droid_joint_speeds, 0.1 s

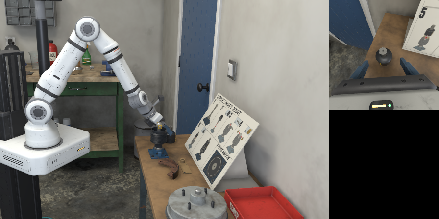R joints -39 26 125 124 18 38, 454 394 70, 31 58 -76, 88 -47 0, 92. Torso joints 453. Camera 1177 -907 648, -46 83 -30, 87 50 4

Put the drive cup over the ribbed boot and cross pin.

[-0.05, 0.18, -0.14, 0.20, 0.01, -0.16, 0.17, 0.001]
